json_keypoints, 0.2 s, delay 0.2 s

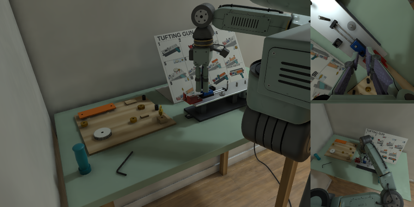R 606 -186 113, 0 0 -100, -55 83 0, 18. Base. Camera 58 382 457, 75 -48 -46, -58 -81 -9
{"arm": {"points": [606.1, -186.3, 233.2, 616.7, -201.9, 113.2, 595.9, -170.6, 113.2]}, "base": [0.0, 0.0, 0.000]}

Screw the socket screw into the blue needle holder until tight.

{"arm": {"points": [601.8, -183.3, 232.3, 620.6, -185.0, 112.4, 583.2, -181.6, 112.3]}, "base": [0.0, -0.1, 0.000]}
